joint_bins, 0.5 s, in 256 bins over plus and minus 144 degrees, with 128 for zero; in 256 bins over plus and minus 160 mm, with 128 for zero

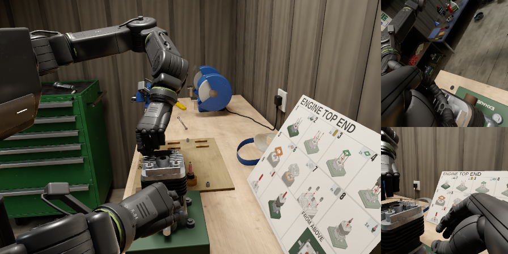R joints 35 55 -47 106 118 -35 -15, 481 -99 175, -18 76 -63, 79 49 36, 11, tips 13 27 105, 18 51 105, 3 51 105, -10 52 102, -23 53 92. L joints 102 42 -110 110 122 -50 -51, 427 62 187, 1 2 -100, 22 97 2, 1, tips 15 -28 90, 15 -47 92, 5 -37 53, -8 -34 48, -18 -34 44. Torso joints 812. Base. Camera 625 -479 462, -18 92 -35, 98 18 -4

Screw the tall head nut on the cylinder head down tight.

128 128 128 128 128 128 128 34 128 128 128 128 128 128 128 128 128 128 128 128 128 128 128 127 123 129 122 132 117 111 0 128 128 128 128 127 129 128 128 128 128 127 127 128 127 127 128 128 128 128
